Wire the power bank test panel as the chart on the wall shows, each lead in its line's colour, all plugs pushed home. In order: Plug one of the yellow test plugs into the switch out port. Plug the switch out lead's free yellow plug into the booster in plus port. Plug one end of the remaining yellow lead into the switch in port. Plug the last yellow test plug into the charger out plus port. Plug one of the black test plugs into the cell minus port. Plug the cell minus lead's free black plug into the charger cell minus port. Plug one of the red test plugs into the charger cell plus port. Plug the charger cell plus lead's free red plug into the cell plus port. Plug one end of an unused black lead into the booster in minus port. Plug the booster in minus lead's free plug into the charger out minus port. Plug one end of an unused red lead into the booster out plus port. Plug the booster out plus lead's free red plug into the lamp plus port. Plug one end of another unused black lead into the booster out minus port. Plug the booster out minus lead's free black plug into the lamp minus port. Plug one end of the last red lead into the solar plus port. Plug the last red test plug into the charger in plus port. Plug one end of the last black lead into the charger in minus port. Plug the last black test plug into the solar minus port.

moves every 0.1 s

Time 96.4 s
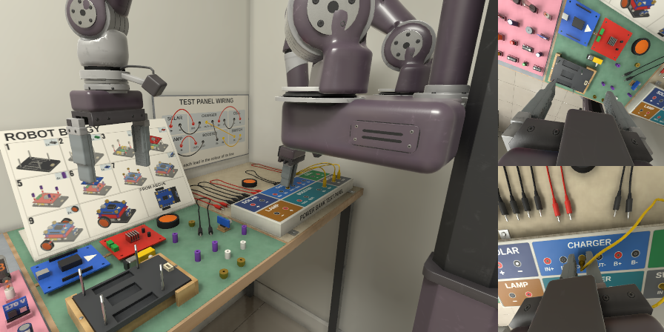C515 R536577464488599509559500581019e542451460 L449536360500600500547500588094e486419357

R501484500
R500473503
R498464508
R497468519500501499500
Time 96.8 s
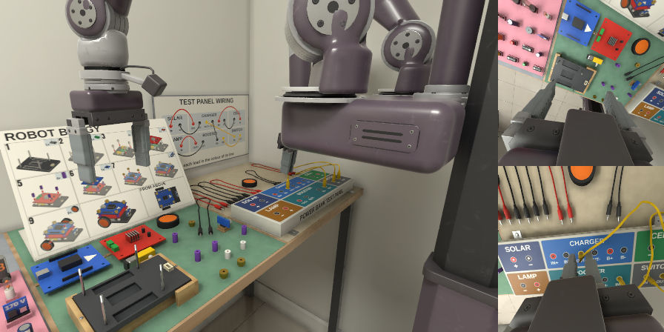C515 R535564467488599509559500581019e546441458 L449536360500600500547500588094e486419357

R496481532499502497500
R496492543498502496500
R497499546498502496500
R497504545497502497500
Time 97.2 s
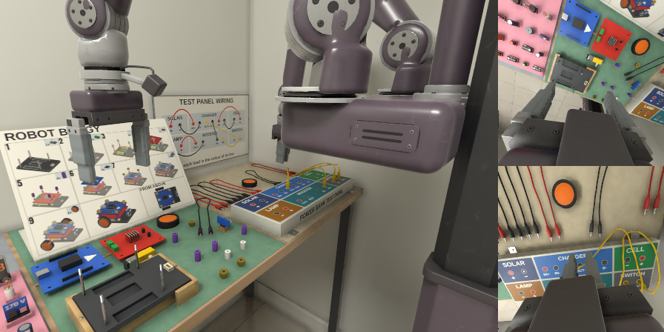C515 R533562484493600506562499579019e551438465 L449536360500600500547500588094e486419357

R498508544497502497500
R498517539498502497500
R499528531498502497500
R499533522498502497500
